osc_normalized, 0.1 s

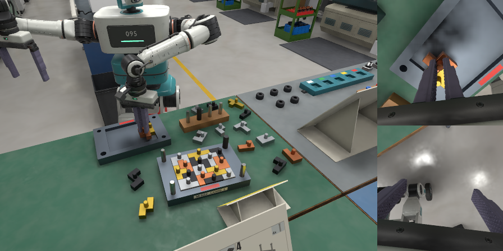R 360 -371 218, 0 0 -100, -26 -97 1, 128. L 504 68 56, 0 0 -100, -30 -95 0, 13. Base. Camera 1211 239 638, -78 0 -63, 2 100 -2

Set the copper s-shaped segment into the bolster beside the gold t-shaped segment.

[0.000, 0.000, 0.000, 0.000, 0.000, 0.000, -1.00, -0.003, -0.001, -0.005, 0.000, 0.000, 0.000, 1.00, 0.000, 0.000, 0.000]
